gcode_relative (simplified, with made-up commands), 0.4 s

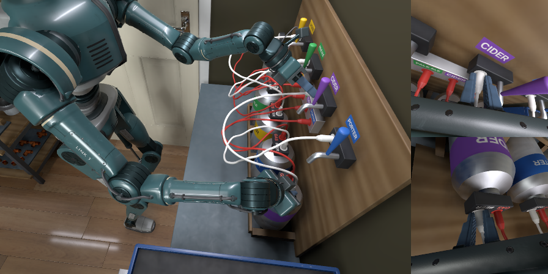R 672 -270 245, 61 43 -67, -57 82 0, 14. L 704 -57 432, 80 -23 -55, 0 -92 38, 14. Base. Camera 454 -582 839, -5 63 -78, 99 10 2

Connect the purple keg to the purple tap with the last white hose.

T1 G91 G1 X0.4 Y-0.2 Z0.5 A0.0 B-0.2 C0.0 S27.9
T2 G91 G1 X-0.4 Y-1.0 Z-1.0 A-0.1 B-0.3 C-0.1 S28.4
